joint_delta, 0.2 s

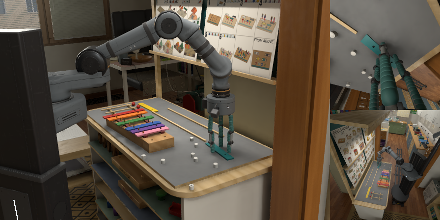R joints 40 23 59 81 -13 46 -122, 374 -498 27, -1 -1 -100, 74 -67 0, 53. Torso joints 765. Base. Camera -839 -883 586, 85 43 -31, 44 -90 -4

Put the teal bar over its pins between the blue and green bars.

R500501503500501496501500 B500500500
